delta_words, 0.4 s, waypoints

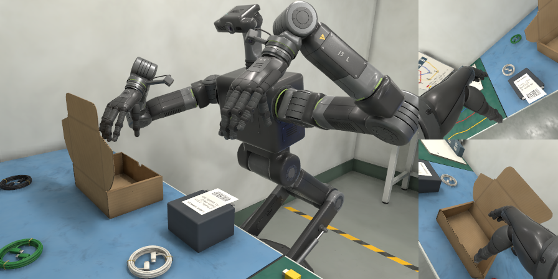R -246 295 939, -8 98 -16, -37 -18 -91, 96, tips 15 -12 123, 21 106 124, 4 106 125, -13 107 122, -28 104 102. L 77 182 647, 0 100 0, 79 0 61, 96, tips 15 12 123, 21 -106 124, 4 -106 125, -13 -107 122, -28 -104 102. Base. Camera 459, 0 31 95, 100 0 0

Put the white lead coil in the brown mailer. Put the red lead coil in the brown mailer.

R right 4 away 4 ccw 1t500500500i500500500m500500500r500500500l500500500 L away 1 tipaway 0 B506507492
